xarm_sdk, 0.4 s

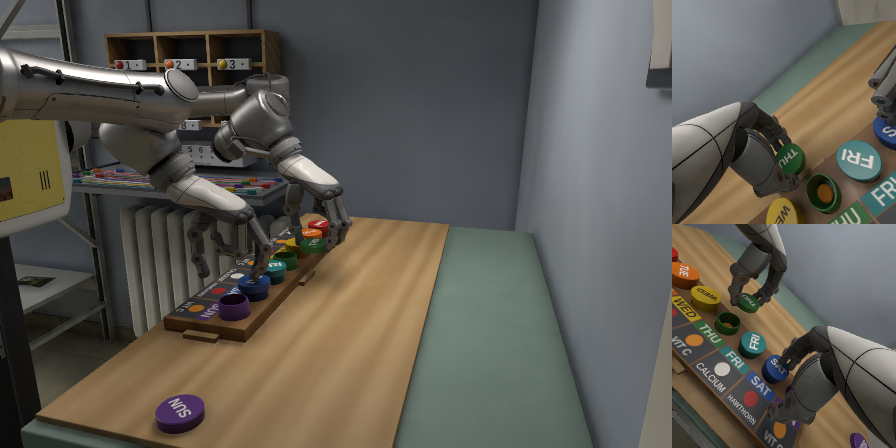R 573 -26 937, 1 0 -100, 96 28 1, 59, tips 13 14 134, 26 89 136, 7 89 136, -11 44 71. L 649 133 939, 1 -1 -100, -100 8 -1, 42, tips 14 -20 134, 26 -79 135, 7 -78 135, -11 -46 60. Base. Camera 948 -630 1208, -31 91 -28, 95 32 0
right.set_servo_cartesian([573.0, -25.7, 936.6, 179.3, 0.3, 106.3])
right.set_gripper_position(484)
right.move_thumb(12.5, 13.8, 134.1)
right.move_index(26.1, 88.6, 135.6)
right.move_middle(7.4, 89.4, 136.0)
right.move_ring(-10.7, 43.8, 71.5)
left.set_servo_cartesian([649.1, 132.5, 939.4, -179.5, -0.3, -94.8])
left.set_gripper_position(343)
left.move_thumb(13.6, -20.1, 134.3)
left.move_index(25.8, -78.6, 135.4)
left.move_middle(7.0, -77.7, 135.0)
left.move_ring(-11.2, -46.1, 60.4)
base.move(0.0, 0.0, 0.0)

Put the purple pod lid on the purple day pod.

right.set_servo_cartesian([595.2, -97.7, 946.6, 179.9, 0.1, 102.2])
right.set_gripper_position(481)
right.move_thumb(12.6, 13.9, 134.0)
right.move_index(25.1, 87.8, 135.8)
right.move_middle(7.2, 89.3, 135.9)
right.move_ring(-10.7, 43.7, 71.2)
left.set_servo_cartesian([598.8, 118.7, 934.1, -180.0, 0.0, -94.7])
left.set_gripper_position(223)
left.move_thumb(14.5, -34.4, 132.1)
left.move_index(24.9, -71.7, 134.4)
left.move_middle(6.9, -71.3, 133.1)
left.move_ring(-11.1, -45.4, 60.8)
